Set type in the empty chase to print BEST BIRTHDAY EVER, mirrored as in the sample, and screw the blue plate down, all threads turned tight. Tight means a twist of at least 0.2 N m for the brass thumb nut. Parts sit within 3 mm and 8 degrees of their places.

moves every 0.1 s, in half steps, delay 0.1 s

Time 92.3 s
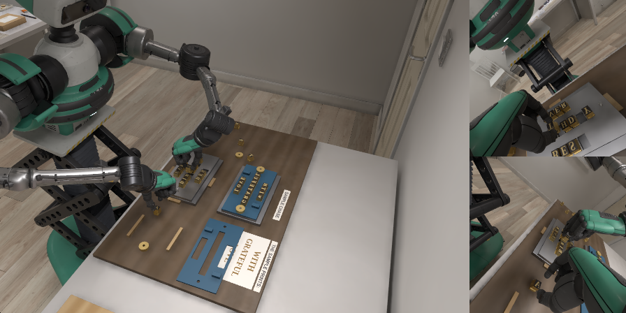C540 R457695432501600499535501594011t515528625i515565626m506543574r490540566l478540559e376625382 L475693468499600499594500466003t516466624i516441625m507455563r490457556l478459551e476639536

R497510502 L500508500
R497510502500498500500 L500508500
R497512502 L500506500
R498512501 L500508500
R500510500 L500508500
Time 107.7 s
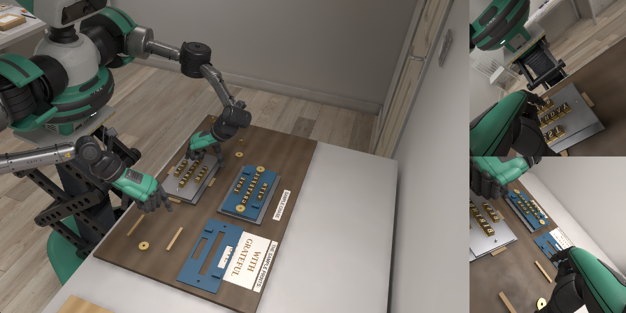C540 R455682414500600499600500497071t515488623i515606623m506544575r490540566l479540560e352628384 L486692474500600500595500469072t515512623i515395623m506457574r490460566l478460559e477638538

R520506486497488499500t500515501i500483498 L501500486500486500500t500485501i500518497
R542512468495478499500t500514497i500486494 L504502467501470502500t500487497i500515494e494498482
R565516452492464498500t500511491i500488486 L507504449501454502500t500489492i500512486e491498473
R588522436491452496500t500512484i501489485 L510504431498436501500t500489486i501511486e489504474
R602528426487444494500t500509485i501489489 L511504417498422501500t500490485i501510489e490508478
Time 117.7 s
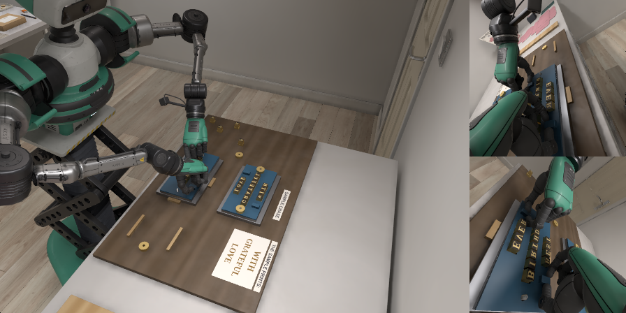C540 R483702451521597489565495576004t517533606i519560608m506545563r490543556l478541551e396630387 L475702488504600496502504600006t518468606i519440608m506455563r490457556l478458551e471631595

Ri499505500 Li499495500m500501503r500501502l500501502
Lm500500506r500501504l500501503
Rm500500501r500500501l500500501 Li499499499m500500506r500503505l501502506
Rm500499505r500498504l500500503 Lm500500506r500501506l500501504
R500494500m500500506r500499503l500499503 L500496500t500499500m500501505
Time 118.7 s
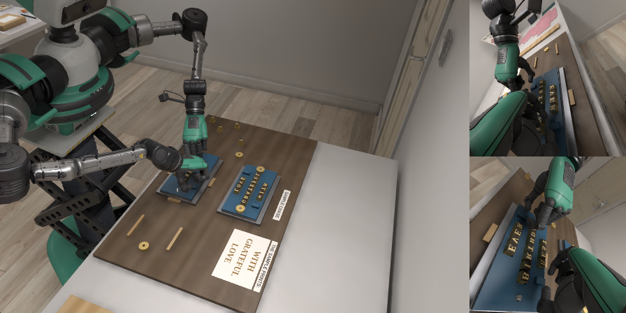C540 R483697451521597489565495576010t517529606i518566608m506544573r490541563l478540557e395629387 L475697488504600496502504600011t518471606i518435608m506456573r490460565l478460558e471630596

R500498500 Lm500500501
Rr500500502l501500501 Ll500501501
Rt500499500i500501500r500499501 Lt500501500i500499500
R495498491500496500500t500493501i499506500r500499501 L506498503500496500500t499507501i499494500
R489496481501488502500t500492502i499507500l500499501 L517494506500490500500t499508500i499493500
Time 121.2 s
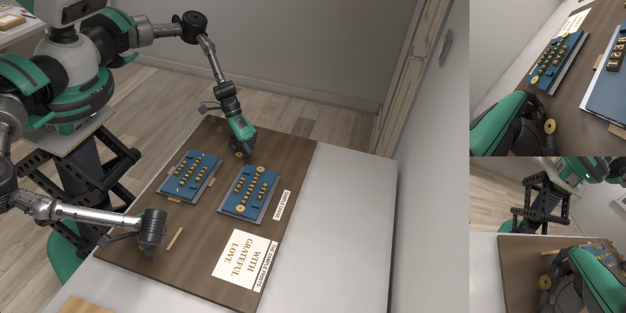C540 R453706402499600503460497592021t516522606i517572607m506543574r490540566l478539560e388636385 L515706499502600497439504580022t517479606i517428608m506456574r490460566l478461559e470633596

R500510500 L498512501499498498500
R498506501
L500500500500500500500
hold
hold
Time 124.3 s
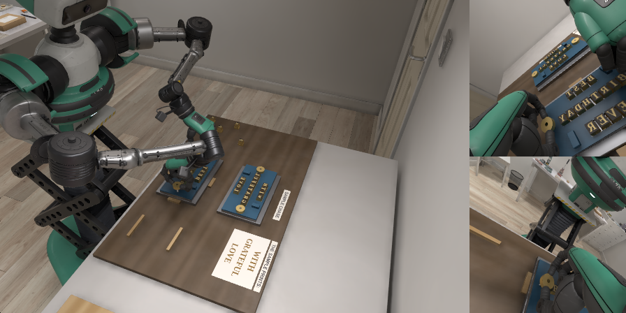C540 R469698450497600502413496550010t518529607i518564608m506545563r490542556l478541551e422634405 L484698492504600498407504537011t518472607i518436608m506455562r490458556l478458551e475635586

L500500500
hold
hold
R498502501 L500502500
R499506503499500498500 L501506502
R499510503 L502510503
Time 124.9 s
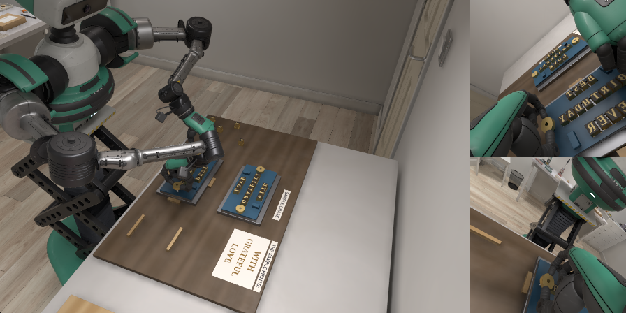C540 R469698450497600503414496550011t518529607i518564608m506545563r490542556l478541551e422635405 L484698492504600499407504537011t518472607i518436608m506455562r490458556l478458551e475635586

R499510503 L501510502
R498508501 L500508500498500501500
R498506501 L500506500
R500506500 L501506502
R500506500 L500506500
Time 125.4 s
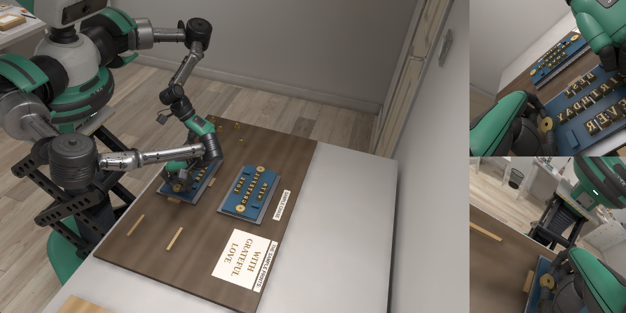C540 R469700450498600502414497550010t518529607i518564608m506545563r490542556l478541551e422636405 L485700492503600498407504537011t518472607i518436608m506455562r490458556l478458551e475636586

R500504500 L500506500
hold
R500498500 L500498500
hold
hold
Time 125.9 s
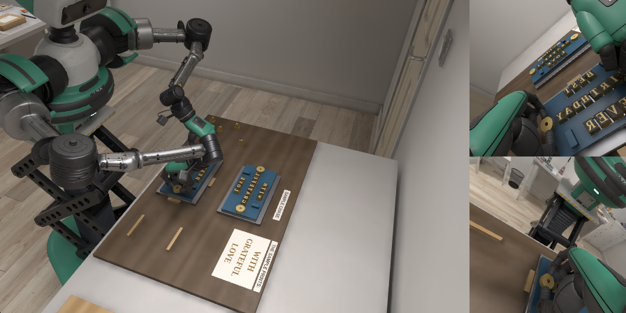C540 R469701450498600502414497550010t518529607i518564608m506545563r490542556l478541551e422636405 L485701492503600498407504537011t518471606i518436608m506455562r490458556l478458551e475636586

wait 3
Rt500502499i501496498 Lt500498499i501504499
R498500501t500499500i500499500 Lt500500499i500501500
Ri500501500 Lt500501500i500499500
Rt500498500i500502500 Lt500502500i500498500
Rt500498500i500503500 L498500501t500503500i500498499
Rt499497500i499503500 Li500498499
hold
Rt499499500i499502500m500499502r500499502l500499501 Li500498500m500500501
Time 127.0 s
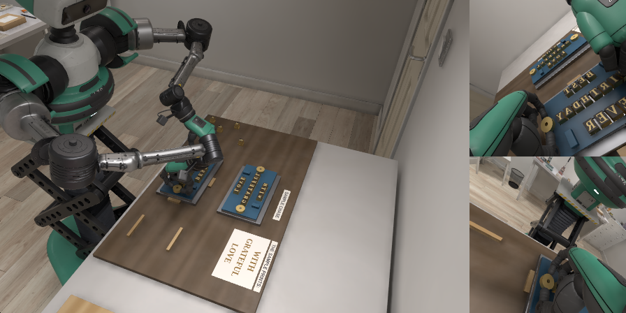C540 R469701450498600502414497550015t518526607i518567608m506545563r490542556l478541551e422636405 L485701492503600498407504537016t518475607i518433608m506455562r490458556l478458551e475636586

R502500503t500501500m500499506r500500504l500499503 L502500503t499499500i499499500m500501505r500502503l500500503
R501500509i500500499r500499503l501498506 L507500508m500502507r500501506l501502505
R500500512m500500506r500499506 L511500510502500499500t500499500m500502508r500501505l500501503
R501500513m500500506l500500503 L511500510m500500506l501502505
R502502511r500499505l500500503 L510500508m500499505r500500502
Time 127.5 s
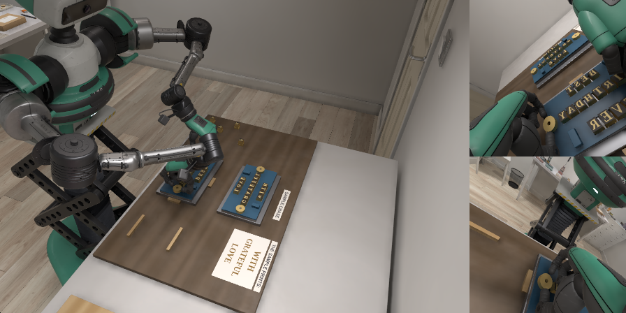C540 R469701452498600502414497550016t517525607i517568608m506544569r490541561l479539556e423636406 L486701494504600499407504537015t517474607i517432608m506457569r490459561l478460555e474636587

Rt499501499r500500502l500500502 Lr500500502
R498500501 Lr500500502l500500502
Lr500500502
Lr500500502
Rt500501499 Lr500500502
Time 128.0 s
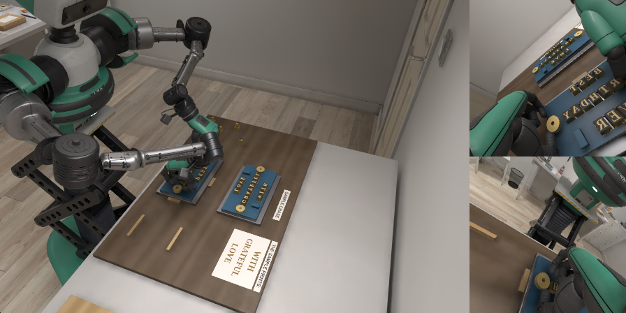C540 R469702453498600502414497550015t517525607i517568608m506544573r490540565l478539559e423637407 L487701495504600499407504537015t517474607i517432608m506456574r490460565l478461559e474636589

hold
R498498501
Rt501501499
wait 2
R483496482 L482500506
R472496465 L467500508
R491496461t502502499 L467500487
R519498473500502500500t502502499 L477498465
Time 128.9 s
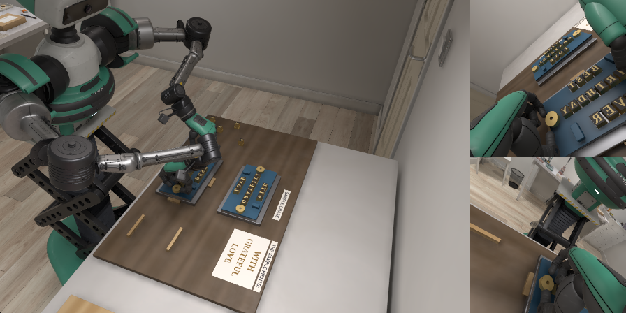C540 R467701450498600502414497550016t516525607i517568608m506544573r490540565l478539559e420637404 L484702496504600499407504537015t517474607i517432608m506456574r490460566l478461560e473637589

R534498503r500500501 L502500460
R530500531t500499500l500500501e529498529 L527502475i501506498e508494479
R506500541e514496515 L536500509
R480500528i501493499e492498491 L524500537
R464500498e475498473 L497498541500498500500
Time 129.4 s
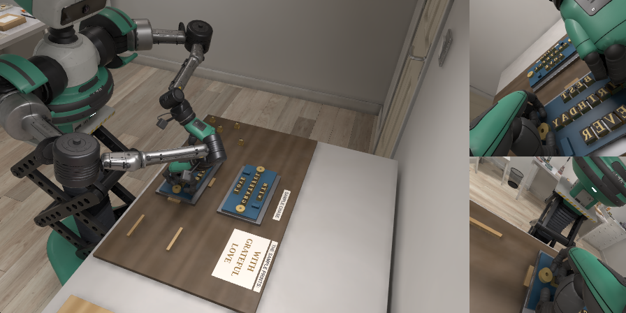C540 R471701452498600502414497551016t517526606i517570608m506544574r490540566l478539559e424637407 L486701490504600499407504537017t519476607i517432607m506456574r490460566l478461560e476636584

R470502469i500499500e473498470 L473500525t497496499
R495502461t502502500i500501500e488498488 L466500490
R522500471t503503500 L476500463
R536498502t501502500 L502498460i500502500
R527500530t500501500m500500501 L525500476i501505499
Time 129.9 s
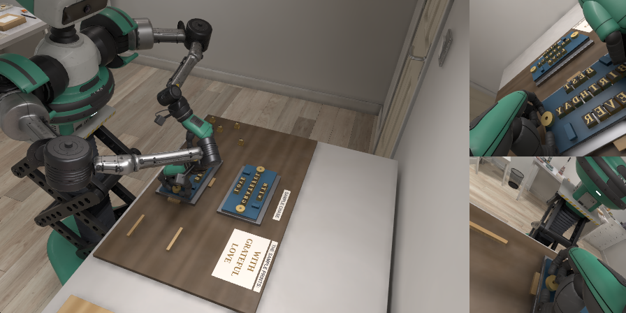C540 R469701447497600502414497551016t517525606i517569608m506544574r490540566l478539559e421636404 L482701492504600499407504536017t517474606i516428609m506456574r490460566l478461560e475637585

R505502539i499494499 L536500509t500501500
R480502528i500493498 L526500536
R467500499 L498500540
R473498470i500499500e474492471 L475500524t498497499
R497500460i500501500e490492487 L464502491
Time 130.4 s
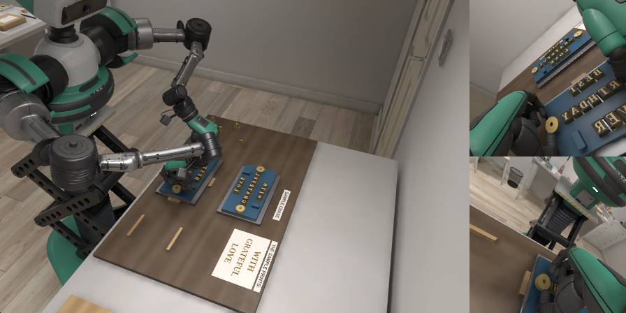C540 R468701452498600502414497551017t515523607i517567607m506544574r490540566l478539559e421637405 L486701495504600499407504536016t517475607i517432608m506456574r490460566l478461560e474637588

R522500471t503504499e511498510 L474500464e517502458
R534500503t501501499i500501500e525502527 L502500460i500502499e516498460
R528500532e527502530 L525500476i501505498e508496482
R506500541i500494499 L534500510e496494516
R480500528i500493499 L526500536
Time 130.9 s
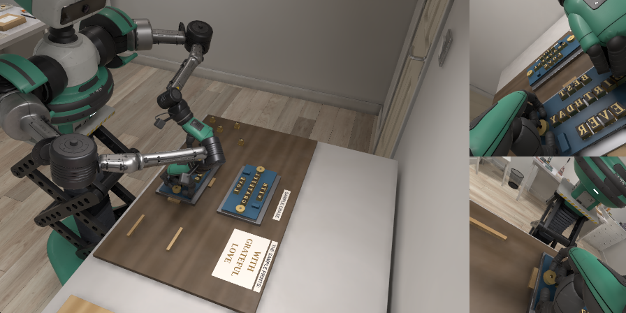C540 R471701449497600502414496551017t517526606i517573609m506544574r490540566l478539559e423637407 L484701489504600499407504536015t517474606i517432608m506456574r490460566l478461560e476637582

R466500497 L498500540t498499500
R471500471i500499500 L473500525t498497499
R495502461t502503500i500501500 L464500491
R522502471 L476498463
R534500503 L502500460
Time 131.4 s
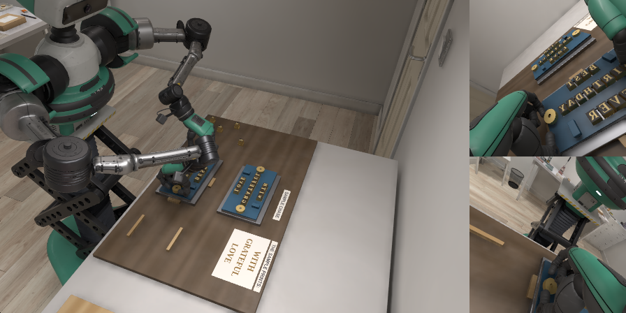C540 R467701448498600502414497551015t517525606i517567608m506544574r490540566l478539559e420637403 L483702495504600499407504536016t517474606i517430608m506456574r490460566l478461560e474637588

R528500532e530498531 L525502476e509494481
R506500541i500494499 L536500509i500503500
R480500528i500493499 L526498536i500501500
R466500497 L498500540i500500501
R473500470i500499500 L476500526i500499500
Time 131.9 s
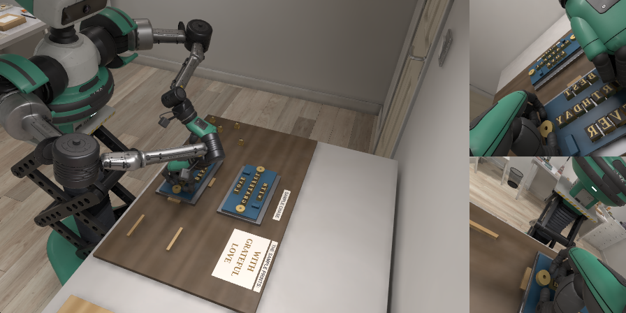C540 R469701453498600502414497551015t517526606i517568608m506544574r490540566l478539559e423637406 L486702492503600499407503537017t520476607i517433608m506456574r490460566l478461560e475637586

R497502460i500501500 L464500491
R522500471 L476498463
R534498503 L502500460e516498460
R528500532 L525500476i501506498
R506500541i500494499e514496515 L536500509
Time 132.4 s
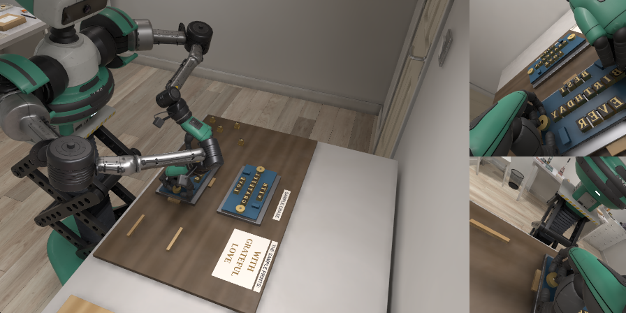C540 R470701447497600502414496551017t517526607i517573609m506544574r490540566l478539559e422637405 L482702490503600499407504536017t517474606i517430608m506456574r490460566l478461560e476638583

R480500528i500493498e495494491 L524502537i500501500
R466500497500500500500e478494474 L499500542
R473502470i500500499 L475502524t497496500
R497502460i500501500 L466500490t499499500
R522500471 L474500464
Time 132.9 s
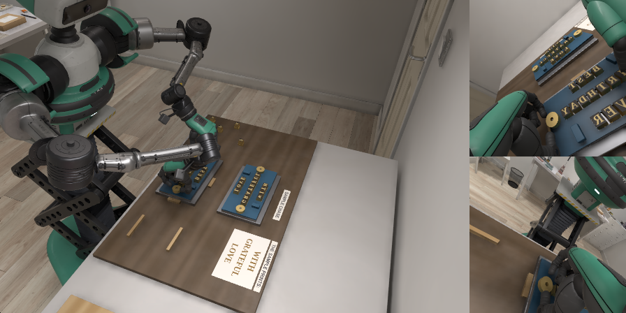C540 R467701450498600502414497551017t515523607i517567607m506544574r490540566l478539559e420636404 L485702496503600499407504536015t517474606i517432608m506456574r490460566l478461560e474637589

R534498503 L502498460
R528500532 L525500476
R506502541i500494499 L536500509e496490514
R480500528i500493499 L524500537e487486540
R466500497 L499502542
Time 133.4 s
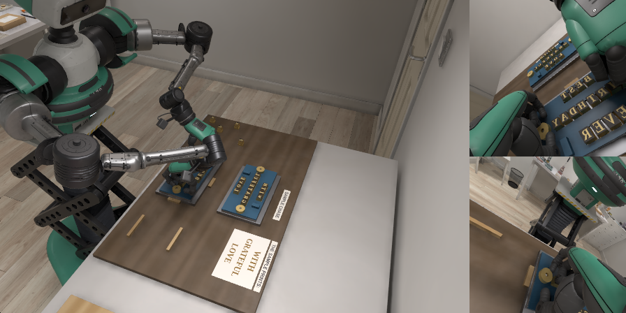C540 R471702452498600502414497551015t517526606i517570608m506544574r490540566l478539559e424637407 L485701490503600499407503537017t520475607i517432608m506456574r490460566l478461560e475637584

R473500470i500499500 L476502526t496498499
R498502462i500501500e490494487 L467502492
R523500472 L476498463
R534498503 L502500460
R529498529 L525500476t501500500
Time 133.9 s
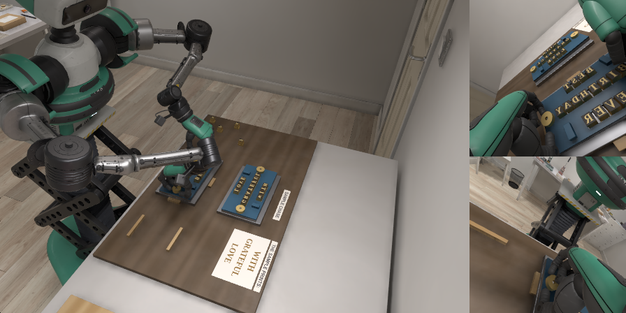C540 R469702447497600502414496551016t517526607i517569608m506544574r490540566l478539559e421636404 L483702492504600499407504536018t517474606i516428609m506456574r490460566l478461560e475638585

R505500539i500494499 L534498510e496488516
R478500529i500492498 L524500537e487486540
R466502497i500496499 L498502540e485494541
R473502470i500499500 L475500524t497496499e492500521
R497502460i500501500 L464500491
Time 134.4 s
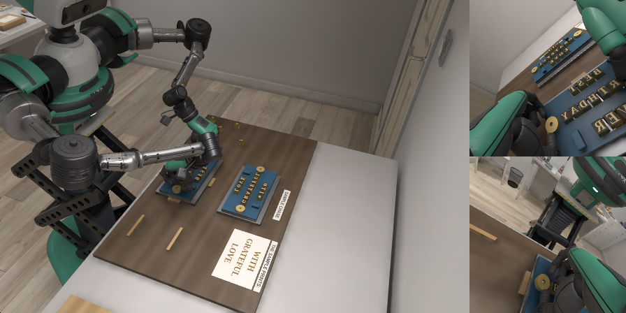C540 R468701452498600502414497551017t515523607i517567607m506544574r490540566l478539559e422637405 L486702495504600499407504536017t518476606i517432608m506456574r490460566l478461560e474637588

R522500471t502503499 L476498463t499499500
R534498503i500501500 L502498460
R528500532 L525500476t500501500i501505498
R506502541i500494499e514496515 L534500510
R480500528t500499500i500493498 L524502537
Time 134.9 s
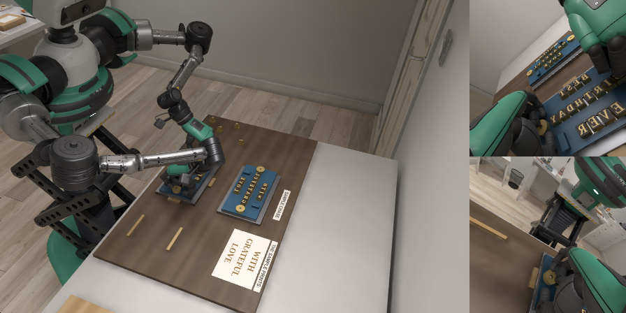C540 R471701449497600503414496551017t517526606i517573609m506544574r490540566l478539559e423637407 L484702489504600499407504536015t517474606i517432608m506456574r490460566l478461560e476638583

R466500497i500497499 L499502542t498498500
R473500470i499500500 L475502524t497497499
R495502461i500501500 L466500490t499498500e507502484
R520500472t502503499 L474498464e517502458
R534500503 L502498460i500502500e516500460
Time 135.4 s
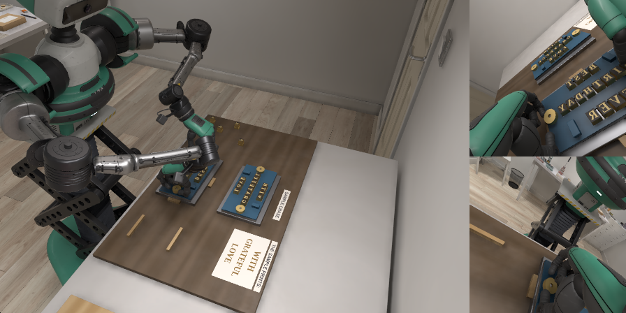C540 R467702448498600502414497551016t517525607i517568607m506544574r490540566l478539559e420637403 L483702495504600499407504536016t517474606i517430608m506456574r490460566l478461560e474638588

R530498531t500501500i500499500 L523500477t501500500i501505499
R509500539i500494499 L530500512
R488500528i500493499 L522500538
R483500515i500496499 L513500534t498499500
Ri500499500
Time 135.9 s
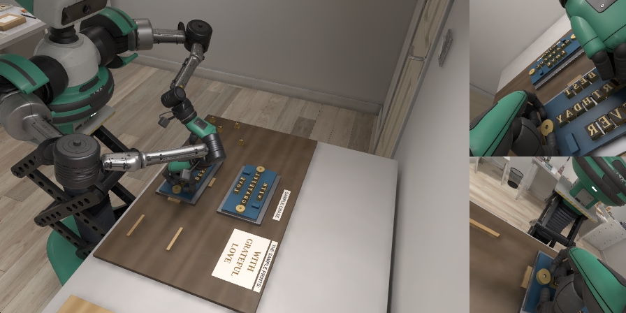C540 R470702453498600502414497551015t517526606i517568608m506544574r490540566l478539559e423637407 L486702493503600499407503536017t519476607i517432608m506456574r490460566l478461560e474637587

Ri500501500 Lt499498500
Rt500499500 Lt499500500
hold
hold
R483500482e485492483 L483500507500502500500
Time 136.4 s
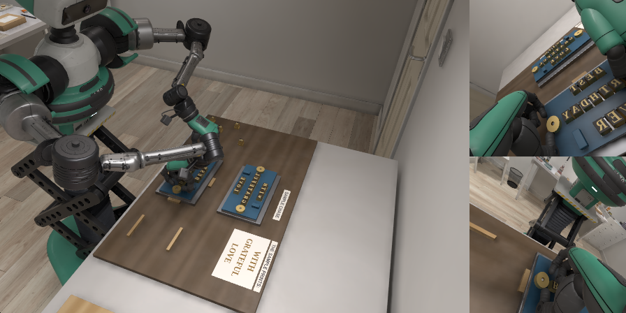C540 R469702453498600502414497551015t517526606i517568607m506544574r490540566l478539559e423638406 L487702495504600499407504536015t517474607i517432608m506456574r490460566l478461560e474637588

R471502466e473490470 L468500509
R489502462 L467500487
R517502474t502502499 L477500465
R534498503 L502500460i500502499e516498460
R527498530 L525500476500502500500i501506498
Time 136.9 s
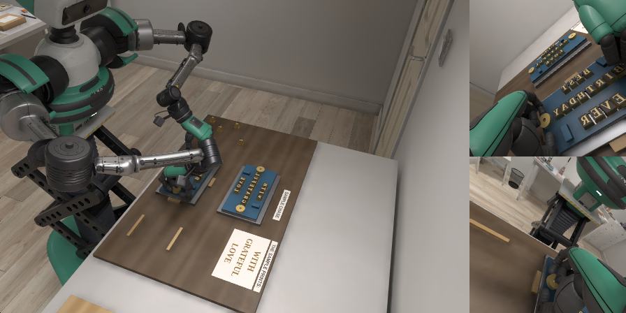C540 R469702447497600502414496551016t517526606i517570608m506544574r490540566l478539559e421637404 L482702491504600499407504537018t517474607i517428609m506456574r490460566l478461560e475638586

R506500541 L535498507
R478500529i500494499 L524500537i500501500
R464500498 L498500540t499498499
R471500471i500499500 L472500523t499496499i500499500
R494502462e488494488 L463500489
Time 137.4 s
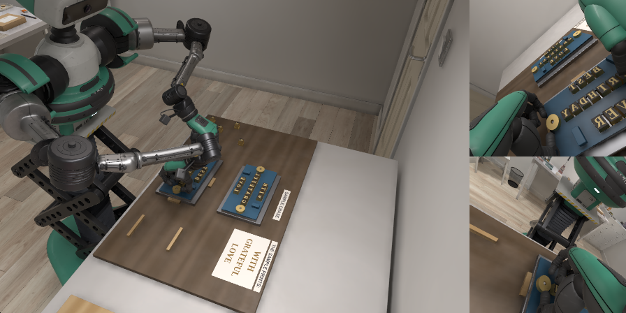C540 R467702451498600502414497551018t515523607i517567608m506544574r490540566l478539559e421637405 L486702496504600498407504537016t517475606i517432608m506456574r490460566l478461560e474637589

R520502472t502504499i500501500 L474498464
R536498502 L502498460t500501500
R527500530 L526500478t500501500i501506498e509494481
R505500539t500499500i500495499 L536500509
R478500529t500499500i500494499 L526500536i500501500
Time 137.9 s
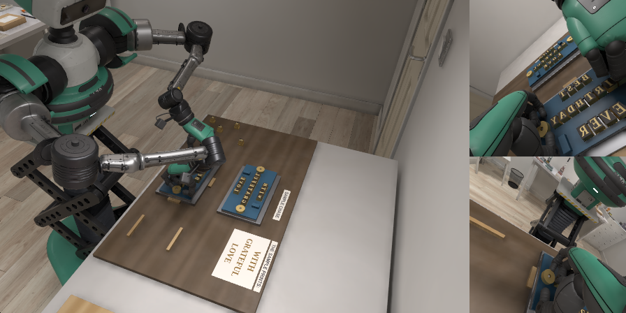C540 R471702451497600503414497551016t517526606i517571608m506544574r490540566l478539559e423637407 L485702489504600499407504537016t518475606i517432607m506456574r490460566l478461560e476638583

R466500497e476494475 L498500540t498498500
R471500471i500499500e475492473 L473500525t497496499
R494502462t502504499i500501500 L464500491t499498500
R520502472 L474500464
R536498502 L502498460
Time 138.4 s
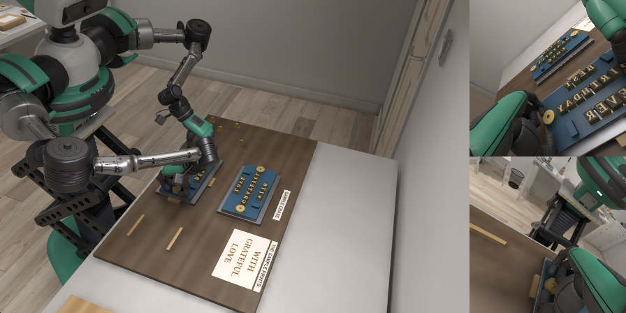C540 R468702447498600502414497551015t517525607i517568608m506544574r490540566l478539559e420636403 L483702494504600498407505537017t517474606i516427609m506456574r490460566l478461560e474638588

R527498530 L525500476
R503500540t500499500i500495499 L535498507i501503499
R478500529i500493498 L526500536i500501500e487486538
R466500497i500497499e478494474 L499500542t498498499
R473500470t500501500i500499500e474490471 L475500524
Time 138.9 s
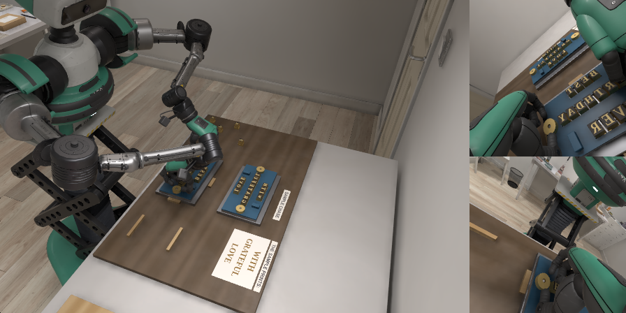C540 R468702453498600502414497551017t516523607i517567607m506544574r490540566l478539559e422638406 L487702494504600499407504537017t518476607i517433607m506456574r490460566l478461560e474637587

R495502461i500501501 L464500491i500499500
R520500472t503504498i500501500 L474498464
R534498503t501502499 L500500461
R527500530t501500500 L525502476i501506498
R505500539t500499500i500495499 L536500509
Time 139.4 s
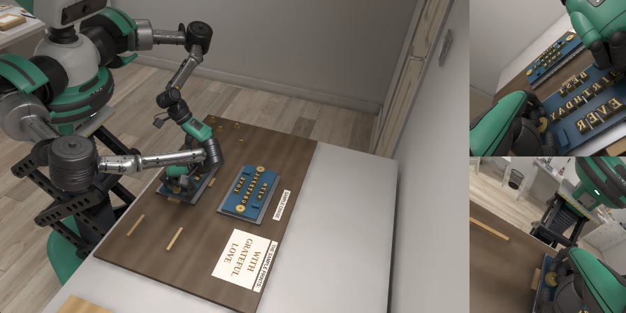C540 R470702448497600503414496551017t517527606i517573609m506544574r490540566l478539559e422637405 L483702490504600499407504537016t517474606i517431608m506456574r490460566l478461560e476638584

R478500529i500494499 L526498536i500501500
R464500498e475494473 L498500540
R471500471i500499500e474492471 L472500523
R494502462t502503499i500501500e488496488 L464500491e507500484
R520500472t502504499 L474498464
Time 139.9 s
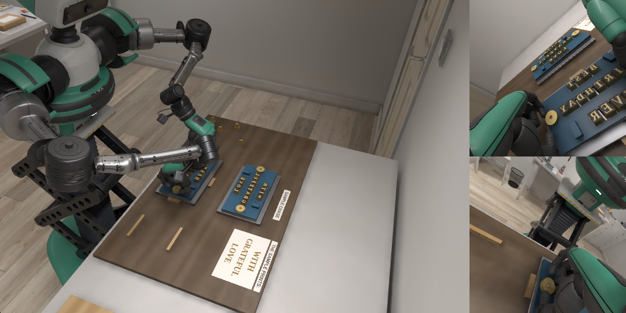C540 R467702449498600502414497551017t516524607i517567608m506544574r490540566l478539559e420636403 L484702496504600498407504537016t517474606i517431608m506456574r490460566l478461560e473638590

R534498503 L502498460
R527500530t500501500 L525502476i501506498
R505500539i500495499 L534500510
R478500529t500499500i500494499 L526500536i500501500
R464500498 L499500542i500499500
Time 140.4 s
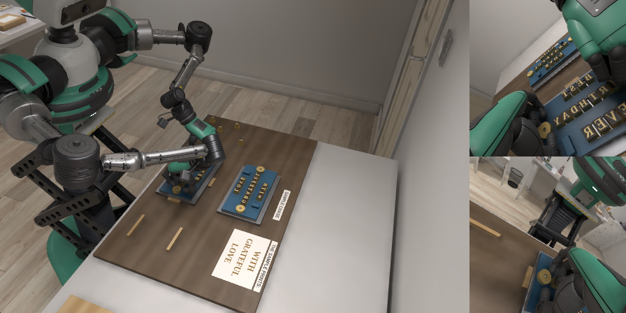C540 R470702452498600502414497551015t517526606i517569608m506544574r490540566l478539559e423637407 L486702491503600499407504538018t519477607i517433607m506456574r490460566l478461560e475638584

R473500470i500499500e474492471 L472500523e492496521
R495502461t502504499i500501500e490492487 L463500489
R520500472t503504499 L476498463
R534500503t501502499 L502500460i500503499
R527498530 L526500478i501506498
